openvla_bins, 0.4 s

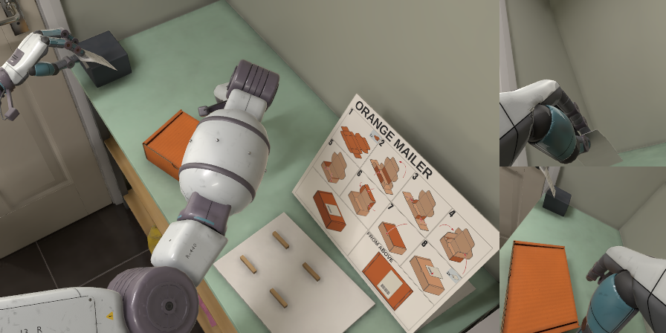R -42 -83 1279, 2 66 75, -28 -72 64, 84, tips 21 -14 152, 21 127 154, 9 55 93. L -429 -275 1361, 66 -13 74, -26 88 39, 0, tips 21 -50 152, 30 -66 154, 6 -70 154. Base. Camera 1932, 0 -58 -81

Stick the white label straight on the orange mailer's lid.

128 128 128 128 128 128 180 128 128 128 128 128 128 128 128 128 183 163 104 125 118 120 0 128 128 128 128 128 128 128 128 128 128 128 128
